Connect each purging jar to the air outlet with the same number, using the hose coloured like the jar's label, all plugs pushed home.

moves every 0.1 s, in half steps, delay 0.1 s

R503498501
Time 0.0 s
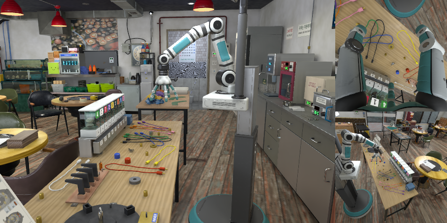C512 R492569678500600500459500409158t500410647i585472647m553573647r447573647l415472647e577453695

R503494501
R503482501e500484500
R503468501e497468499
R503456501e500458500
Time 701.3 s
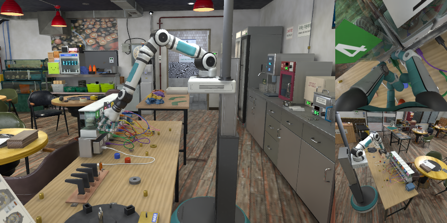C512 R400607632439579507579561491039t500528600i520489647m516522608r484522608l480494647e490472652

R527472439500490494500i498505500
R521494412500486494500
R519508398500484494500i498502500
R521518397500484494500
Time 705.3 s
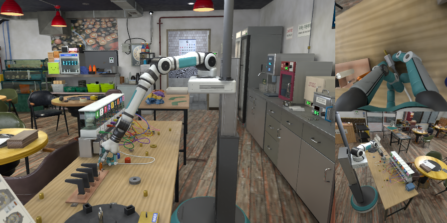C512 R406648590450586486582552524039t500528599i517494647m516522608r484522608l483494647e490514636

Rt500500499
Rt500500501
hold
Rt500500502
R503498503
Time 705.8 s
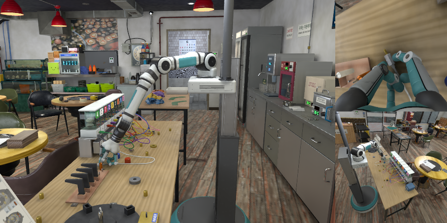C512 R407648590450586486582552524039t500528599i517494647m516522608r484522608l483494647e490514636

hold
Rt500500498
Rt500500499
Rt500500499
Rt500500499
Rt500500499
Rt500500501i496501499l504502499
Ri494502497l506502497
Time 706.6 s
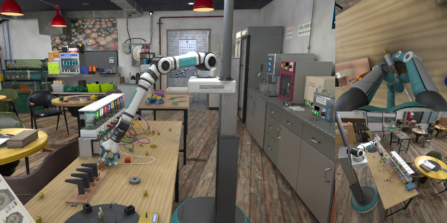C512 R407648590450586486582552524039t500528598i517494647m516522608r484522608l483494647e490514636

Rt500500502i494502497l506502497
Ri494502497l506502497
Ri494502497l506501497
Rt500500499i494501497
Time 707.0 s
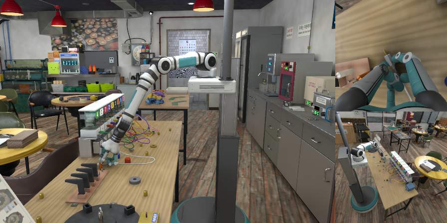C512 R407648590450586486582552524039t500528600i514496645m516522608r484522608l486496645e490514636

hold
hold
Rt500500499
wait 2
R503504503t500500502
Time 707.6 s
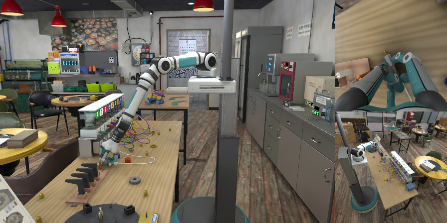C512 R407648590450586486582552524039t500528598i514496645m516522608r484522608l486496645e490514636

R503508503
R505506503
R505506503
hold
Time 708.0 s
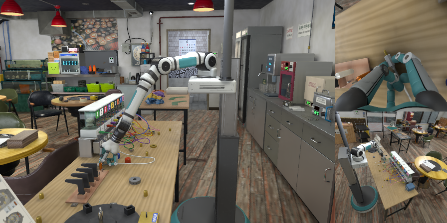C512 R407648590450585486582552524039t500528600i514496645m516522608r484522608l486496645e490515636

hold
Ri491502499l510503498
Ri484505490l517505489
hold
Ri483504489
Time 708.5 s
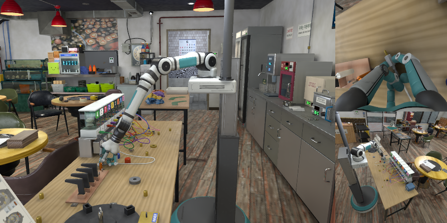C512 R406648590450585486582552524039t500528600i514497645m516522608r484522608l487498645e490515636

Ri484503490l516503489
Rl516502490
hold
hold
hold
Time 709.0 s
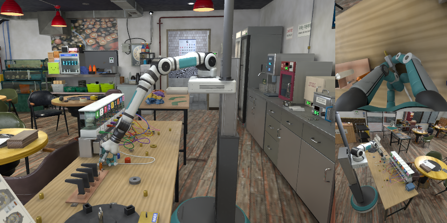C512 R406648590450585486582552524039t500528600i514497645m516522608r484522608l487498644e490515636

R506492505
R506482505
R505482503
R505490503
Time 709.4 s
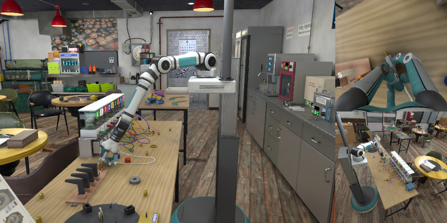C512 R406646590450586486582552524039t500528600i514499645m516522608r484522608l487498644e490513636

hold
hold
R509460503500510500500
R514422504500522500500
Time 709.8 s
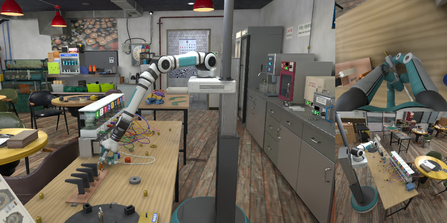C512 R407644590450586488583551521039t500528600i514499645m516522608r484522608l487498644e490509635

R511398503500526500500
R508396504500524500500
R501390504500514500500
R500388506
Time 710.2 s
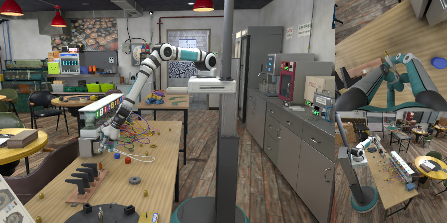C512 R408624590448586495585552508039t500528600i514499645m516522608r484522608l487498644e493495634

R500388515500502500500
R504390526500504500500
R509394535500504500500
R510396541500506500500
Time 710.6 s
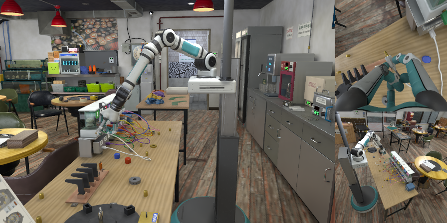C512 R408597595448585496585552506039t500528600i514499645m516522608r484522608l487499644e499470640

R510400547500506500500
R511402549502506499500
R512402553502506499500
R513402555500506500500
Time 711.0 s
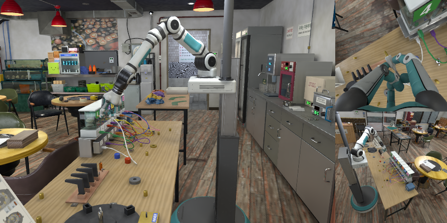C512 R410579604448585498585552503039t500528600i514499645m516522608r484522608l487499644e504457646

R514404559500508500500
R513408561500510500500
R509410562500510500500
R506412565500510500500
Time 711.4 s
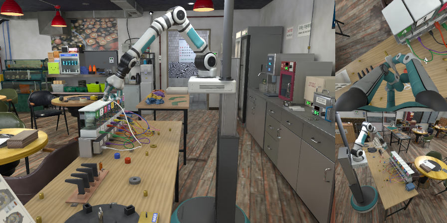C512 R412556619448585502585552497039t500528600i514499645m516522608r484522608l487499644e515440659

R503416572502510499500
R499420578502512499500
R492428582500514500500
R485436586501516502500
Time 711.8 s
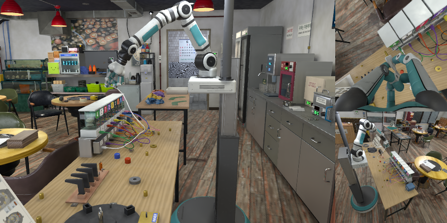C512 R412540633448585506585552490039t500528600i514499645m516522608r484522608l487499644e522434666

R480452592501516502500
R480472592500516500500
R489498579500514500500
R501524563502510499500
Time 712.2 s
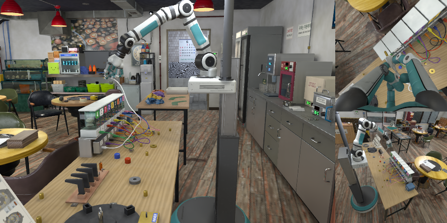C512 R408532653449585511583553480039t500528600i514499645m516522608r484522608l487499644e525430674

R516554545502508499500
R529580533501506502500
R537594518
R541596504
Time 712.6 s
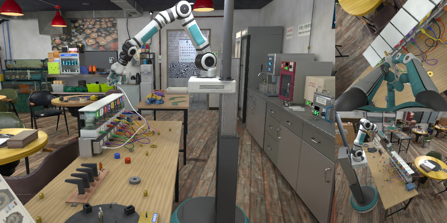C512 R411546662449585515581553476039t500528600i514499645m516522608r484522608l487499644e523432675

R543598497500498500500
R542598493500496500500
R537598491
R531596491498498501500
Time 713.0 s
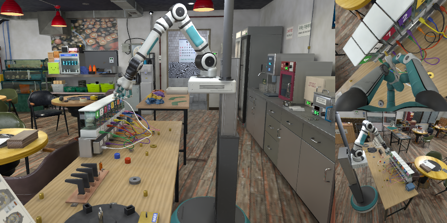C512 R421571660449585514582553478039t500528600i514499645m516522608r484522608l487499644e513438671

R522598489498496501500
R510600486500496500500
R492596480
R472592477498496501500
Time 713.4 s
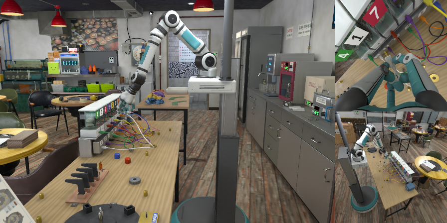C512 R423591657449585513583553480039t500528600i514499645m516522608r484522608l487499644e504447667

R454584481499486503500
R443576486501478502500
R441560493500476500500
R446542500498480501500
